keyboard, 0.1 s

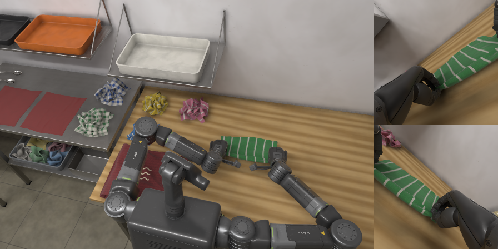R 261 1263 777, 5 96 27, 16 -28 95, 0, tips 15 49 121, 22 55 125, 3 55 125, -12 51 121, -28 53 109. L 45 1264 829, 8 96 27, -25 28 -93, 0, tips 17 -43 122, 22 -57 125, 4 -58 124, -12 -54 122, -27 -56 110. Base. Camera 1293, -8 78 63, 99 10 0

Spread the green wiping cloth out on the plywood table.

R> a2 f2 s3 L> a1 f2 s3
